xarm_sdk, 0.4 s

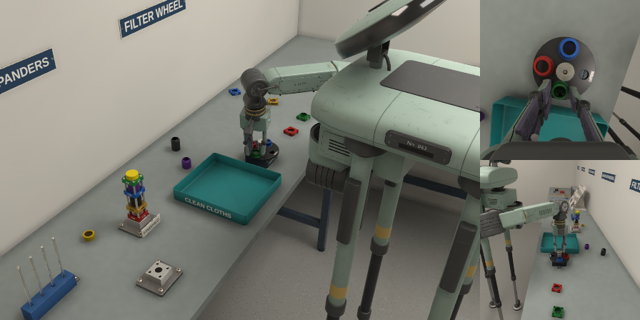R 543 -106 67, 5 -15 -99, -95 -32 0, 31. Base. Camera -209 978 899, 50 -66 -55, -80 -60 0
arm.set_servo_cartesian([542.6, -106.5, 66.8, -179.9, -9.0, -71.1])
arm.set_gripper_position(222)
base.move(0.0, 0.0, 0.0)

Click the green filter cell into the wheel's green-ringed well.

arm.set_servo_cartesian([542.1, -106.3, 68.2, -180.0, -9.0, -71.1])
arm.set_gripper_position(312)
base.move(-0.1, 0.0, 0.0)
